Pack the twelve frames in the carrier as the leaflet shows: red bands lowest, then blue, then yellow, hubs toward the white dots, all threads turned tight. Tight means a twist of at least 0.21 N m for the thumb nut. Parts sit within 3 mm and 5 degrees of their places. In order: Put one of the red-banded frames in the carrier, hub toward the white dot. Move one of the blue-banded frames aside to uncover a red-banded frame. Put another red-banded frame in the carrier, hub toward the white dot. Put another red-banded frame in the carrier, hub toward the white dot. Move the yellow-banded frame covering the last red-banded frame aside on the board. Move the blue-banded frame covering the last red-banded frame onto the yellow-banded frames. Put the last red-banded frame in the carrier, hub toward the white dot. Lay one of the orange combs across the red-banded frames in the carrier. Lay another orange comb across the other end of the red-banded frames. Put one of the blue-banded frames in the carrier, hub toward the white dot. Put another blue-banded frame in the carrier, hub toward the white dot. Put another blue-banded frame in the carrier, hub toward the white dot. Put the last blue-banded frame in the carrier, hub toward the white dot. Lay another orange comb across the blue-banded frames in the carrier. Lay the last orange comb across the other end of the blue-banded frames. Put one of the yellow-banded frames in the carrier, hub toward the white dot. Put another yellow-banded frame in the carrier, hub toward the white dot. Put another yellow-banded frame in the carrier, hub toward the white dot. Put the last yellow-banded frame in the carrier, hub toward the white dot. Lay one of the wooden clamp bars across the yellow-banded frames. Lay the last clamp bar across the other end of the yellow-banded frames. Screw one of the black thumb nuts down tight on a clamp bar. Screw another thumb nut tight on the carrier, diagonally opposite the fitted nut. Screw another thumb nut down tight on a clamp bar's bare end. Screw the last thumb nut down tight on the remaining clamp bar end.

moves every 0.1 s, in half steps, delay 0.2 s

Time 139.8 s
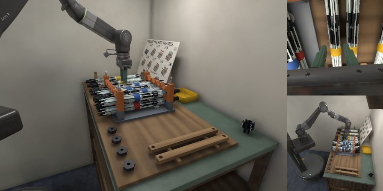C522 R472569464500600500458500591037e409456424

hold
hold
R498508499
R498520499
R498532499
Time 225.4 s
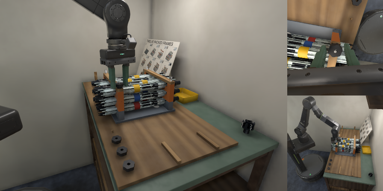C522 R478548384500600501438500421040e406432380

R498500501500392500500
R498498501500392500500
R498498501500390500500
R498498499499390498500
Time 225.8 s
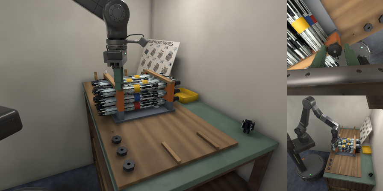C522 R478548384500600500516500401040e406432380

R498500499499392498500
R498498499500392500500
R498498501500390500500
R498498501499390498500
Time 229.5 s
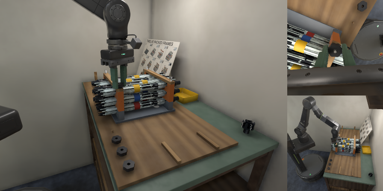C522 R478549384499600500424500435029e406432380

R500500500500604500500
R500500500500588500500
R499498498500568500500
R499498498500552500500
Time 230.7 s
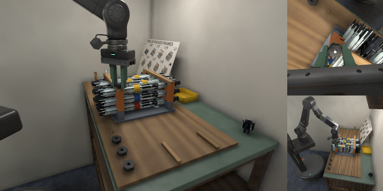C522 R478549384500600501412500548029e406432380

hold
hold
R498500501
hold
hold
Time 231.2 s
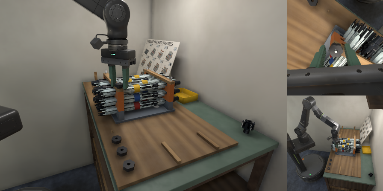C522 R478549384500600501413499549042e406432380

hold
R498482499
R498466499
R498458499
R498462499500496500500
R498478492500484500500
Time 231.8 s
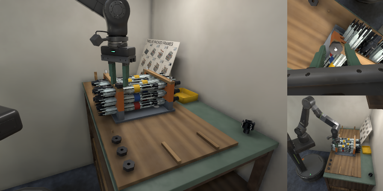C522 R478544384500600501413499548042e403430379

R498492486500466500500
R500498475500442500500
R499498465499422498500
R497498457499408498500
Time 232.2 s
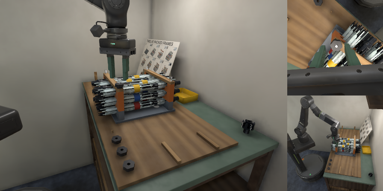C522 R478540382500600501405499531042e402429377

R497498457500402500500
R501500456500400500500
R501504456500400500500
R499516455499398498500
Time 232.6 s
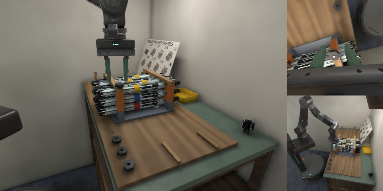C522 R478540373500600501407500463042e402429374

R499534455499398498500
R499556457498400499500
R499576457498400501500
R500588459500404500500
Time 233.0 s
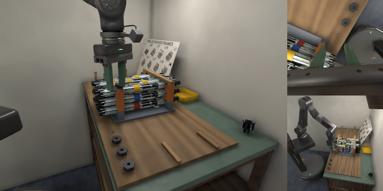C522 R479546363500600501459501409042e407431370

R498592461499412498500
R497586472499432498500
R499572482500454500500
R499550490500476500500
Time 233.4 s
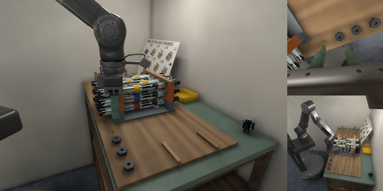C522 R478565354500600500526500403042e418439367

R499530496499490498500
R498512499
R498502501
hold
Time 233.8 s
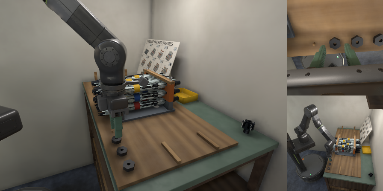C522 R479576352500600501542500409042e423444366

hold
R496512501498502501500
R496526501
R499534502
R498532501
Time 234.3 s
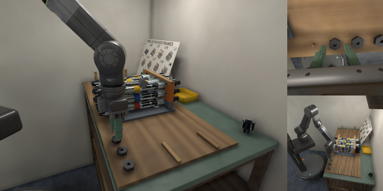C522 R478578353500600500541500409042e425445367

R498522501
R498512501
hold
hold
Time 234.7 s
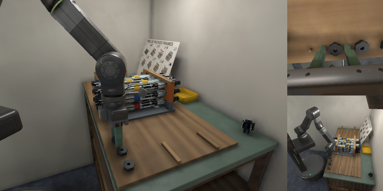C522 R478584353500600500541500409042e428449367

R498498501500500500460
R498500501500500500460
R498500501500500500460
R498498499500500500464
hold
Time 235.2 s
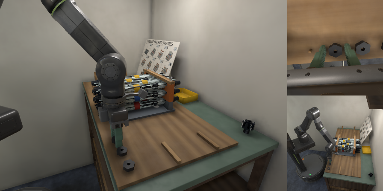C522 R478584353500600500541500409031e428449367

hold
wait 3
R498482501
R498462501
R498432501
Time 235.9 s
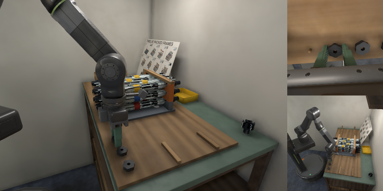C522 R478584353500600500541500409031e427448367

R499408502
R503390510500494500500
R504386522500484500500
R511388549500462500500
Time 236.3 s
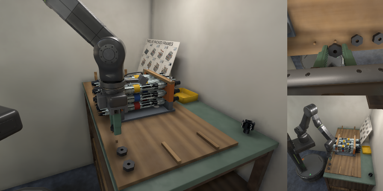C522 R478567353500600500541500409031e416438367

R516396578500440500500
R524420605500422500500
R528448621500410500500
R530474629500404500500
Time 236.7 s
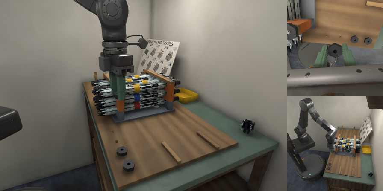C522 R481544366501600499570499429031e406431373

R530492629500402500500
R530500629500402500500
R529500627502404499500
R529498627502404499500
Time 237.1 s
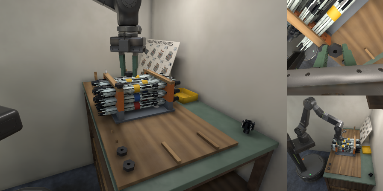C522 R488539394500600499600500494031e409435386

R529498627502402499500
R528498629500402500500
R529498627501404498500
R529498627501404498500
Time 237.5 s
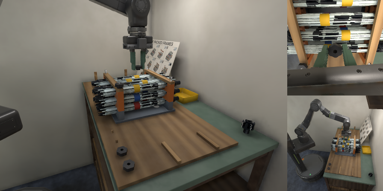C522 R495539422500600499578500563031e414445400

R528498623502406499500
R524500605502418499500
R517500582502434499500
R509502551501458498500
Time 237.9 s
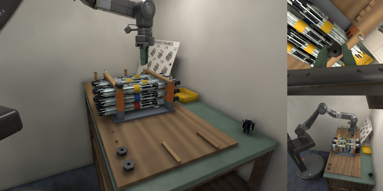C522 R502539450500600500518500598031e420459414

R505510526501480498500
R502514508502492499500
R498514501
R498508499
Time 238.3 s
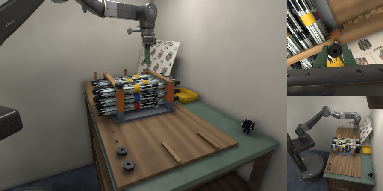C522 R504541460501600501490500600031e422465419

hold
hold
hold
hold
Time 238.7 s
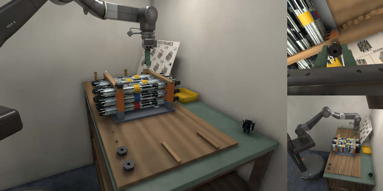C522 R504543460501600501490499599031e422466419

hold
hold
R497496497
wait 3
R496498501
R496500501499500502500
R496506501
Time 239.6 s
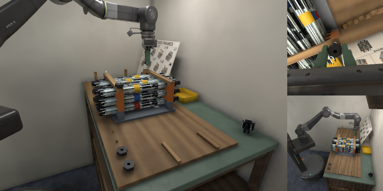C522 R504543460501600501490499599031e422466419

R498514499
R498518499
R498518499
R498514499
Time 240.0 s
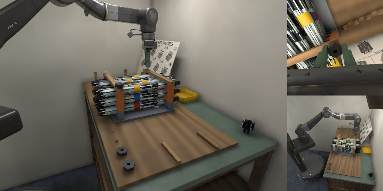C522 R504545460500600500490500599031e423467419

R498506499
hold
hold
R498500499499524498500
R498500499499552498500
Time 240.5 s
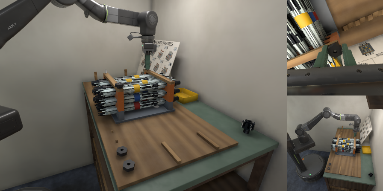C522 R504548460500600500490500599031e423468420

R498500499500582500500
R498500499500604500500
R498500499500614500500
R498500499500616500500
